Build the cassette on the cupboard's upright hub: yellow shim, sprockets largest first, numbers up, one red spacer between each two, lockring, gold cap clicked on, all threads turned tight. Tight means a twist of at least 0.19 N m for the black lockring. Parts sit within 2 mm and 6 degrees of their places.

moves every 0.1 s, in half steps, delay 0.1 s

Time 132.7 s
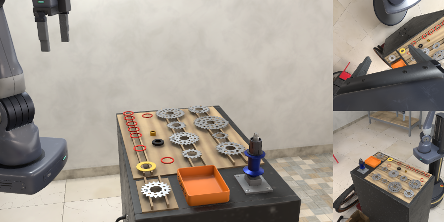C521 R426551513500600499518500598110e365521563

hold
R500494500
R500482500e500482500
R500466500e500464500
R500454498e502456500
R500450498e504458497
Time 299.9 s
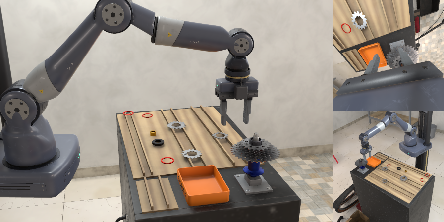C521 R543611526500600500598500517056e462528525

R433514581
R431512581500498500500
R431512583
R430514584
R431514583
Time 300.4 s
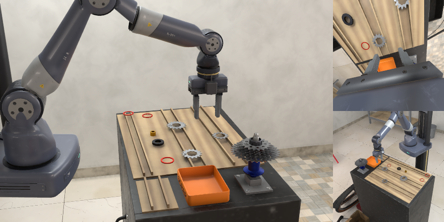C521 R528615547500600499598500518056e453521532

R431514581
R433514581502498500500
R431514583
R431512581
R431514581
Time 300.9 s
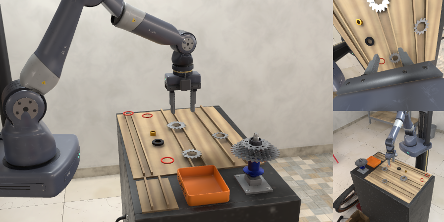C521 R508620572501600500598499519056e442517543

R431514581
R433514581500498500500
R433514581
R433516583
R433516581
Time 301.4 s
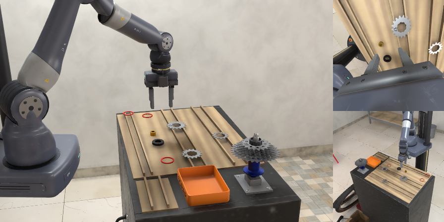C521 R492624593501600499598499520056e437517552

R433514579
R433514581
R433514581
R433516581500498502500
R433516581
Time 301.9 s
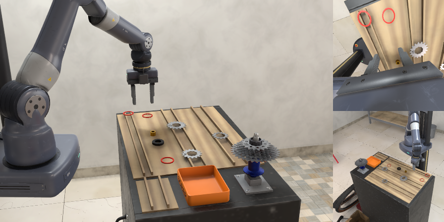C521 R474628616501600499598499520056e431520564

R435522579502498500500
R440528572
R458540550
R478546526
R492538510
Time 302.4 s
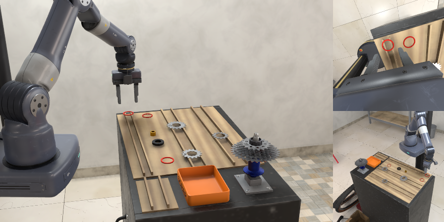C521 R458637637501600500598499521056e427529578

R496524503
R500512498
R499506496
hold
hold
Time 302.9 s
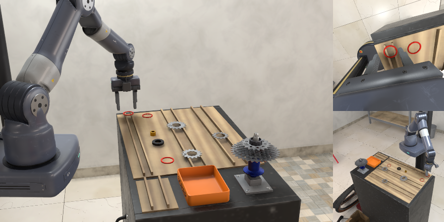C521 R458643638500600500598500521056e428530580

hold
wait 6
R505506495
R509516494
R507520495498502500500
R504518497
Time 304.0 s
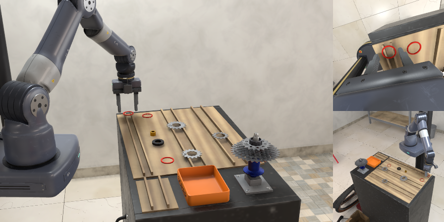C521 R459645637500600500598500521056e429531580

R500510498500500500500
hold
R500498498
R500498498500500500476
hold
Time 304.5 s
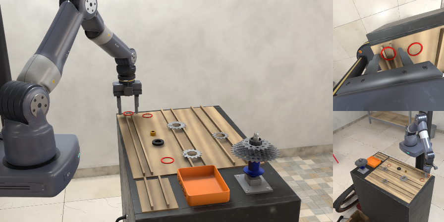C521 R459647637500600499598500521053e429533582

hold
hold
hold
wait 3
R500482498
R503464495
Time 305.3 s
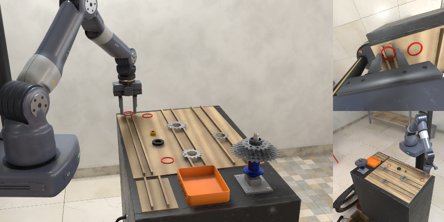C521 R459647637500600499598500521042e429532581

R515446479
R530438460
R548448437
R561468420
R566480413
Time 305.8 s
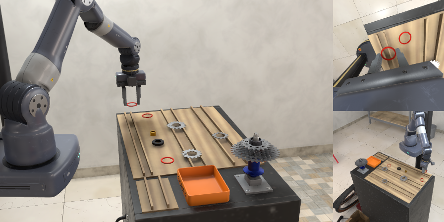C521 R465634629500600500598500521042e430525572

R567482411500500500500
R565482411
R566480413
R566482413
R568480413
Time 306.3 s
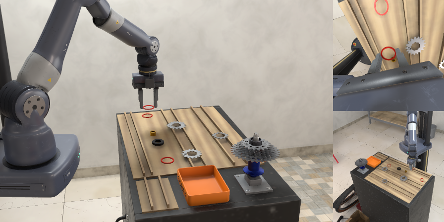C521 R485629603500600500598500521042e437519556

R566482413500500500500
R566482415
R568480413
R566480413
R565482411
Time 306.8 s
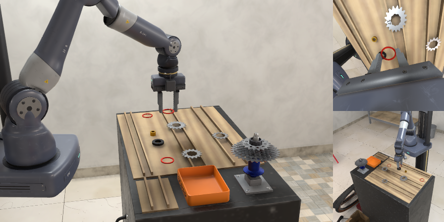C521 R503624580500600500598500521042e443518545

R565482411
R566482413
R564482414
R566482413
R566482415
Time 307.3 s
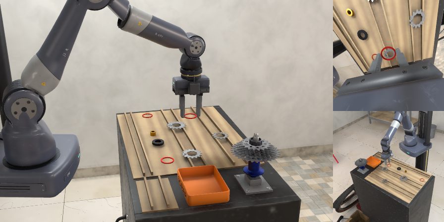C521 R519620558500600500598500521042e450520537

R564482414
R564482414
R566482413
R564480415502500500500
R564476415
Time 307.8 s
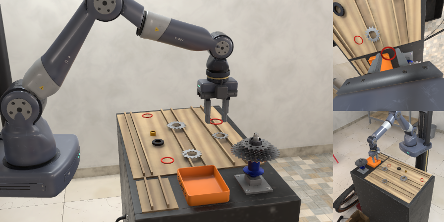C521 R539615532500600500598500521042e462528525

R564474414
R562474416
R559474420
R547486435
R534502453
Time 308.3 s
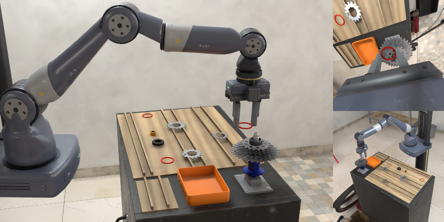C521 R556608510499600501598500521042e474543515

R516516477
R505522491
R500520498
R498514500
R498508500
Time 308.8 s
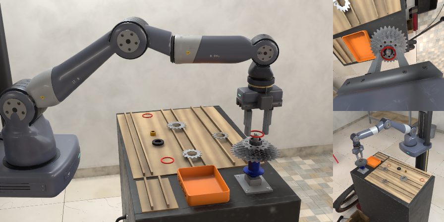C521 R560613505500600501598500521042e476547513

hold
R498500500
hold
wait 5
R496498501
hold
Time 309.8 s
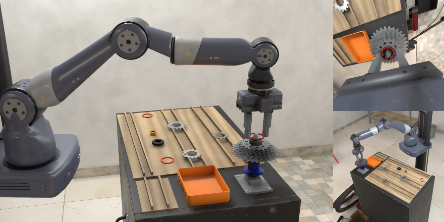C521 R559614505500600501598500521042e476547513

hold
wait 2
R498502498
R497504496
R497506496
R498506498
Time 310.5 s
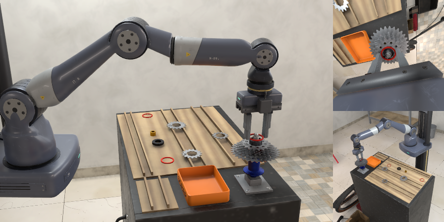C521 R559614505500600501598500521042e476547513

R498508500
R496508501
R496508501
R496508501
R496510501
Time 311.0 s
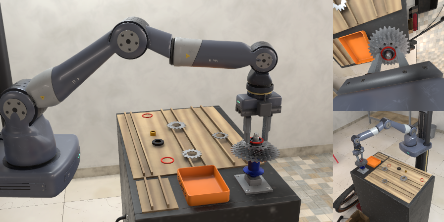C521 R559617505500600500598500521042e476547513

R496510501
hold
hold
hold
R496500501500500500514
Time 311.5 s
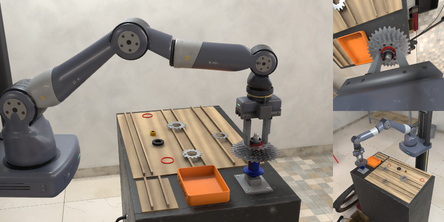C521 R559618505500600500598500521042e476547513

hold
hold
hold
hold
hold
R498480498
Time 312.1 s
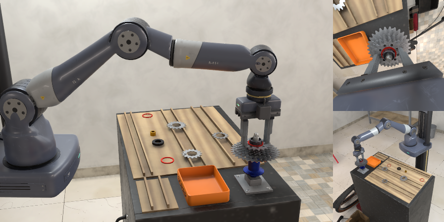C521 R559619505500600500598500521056e476547513

R498462500500500500531
R490452514
R481456532
R465478557
R453506579
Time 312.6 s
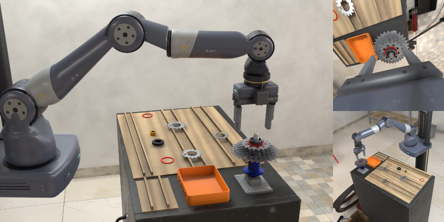C521 R555609512500600500598500521087e472540517

R447520591
R445522593
R446522595
R446522595
R446522595
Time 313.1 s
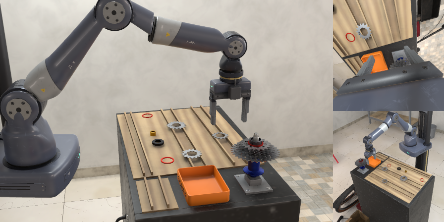C521 R542616538500600500598500521087e463530529

R445522593
R445520593500500500500
R445522593
R446522595
R445522593
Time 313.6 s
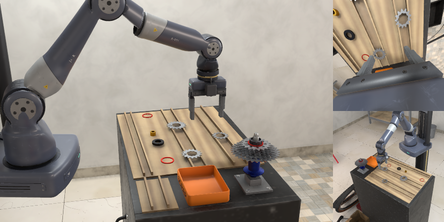C521 R528622565500600500598500521087e457526541

R445522593
R445522593
R445522593
R447522591
R447528591
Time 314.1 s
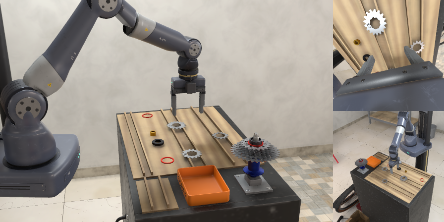C521 R514629591500600500598500521087e452528554

R450532586
R462544562
R478550534
R490542512
R494524503500500500500
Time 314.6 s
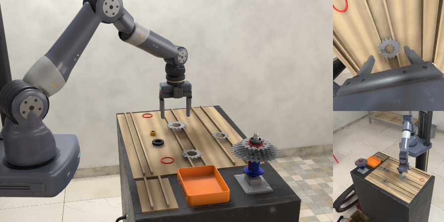C521 R506640605500600500598500521087e452533563

R498512498
R500506498
R500502498
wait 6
R499498496
hold
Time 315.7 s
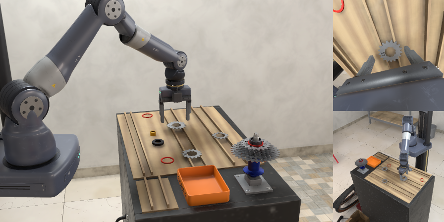C521 R506643606500600500598500521087e453534564

hold
hold
R503508495
R507516493500502500500
R505520493
R502518498
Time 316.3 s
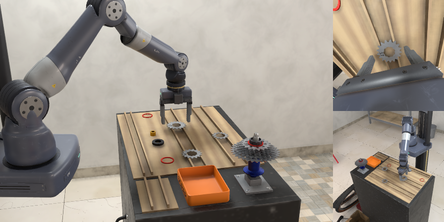C521 R507645605500600500598500520087e454536564

R500510498
hold
hold
R498500498502500500476
hold
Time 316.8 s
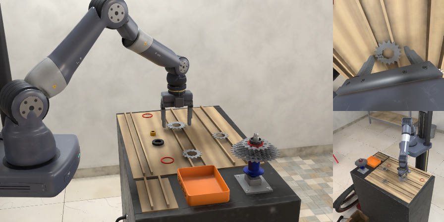C521 R507647604500600500598500520087e455537564

R498498498
hold
hold
hold
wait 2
R500482498
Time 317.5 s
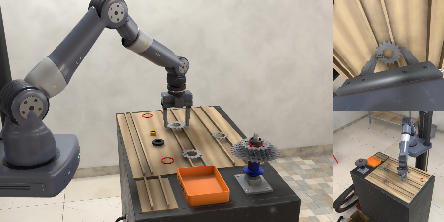C521 R507647604500600500598500520073e455537564

R501462494
R508442478
R519434460
R533442435
R544458417498502500500
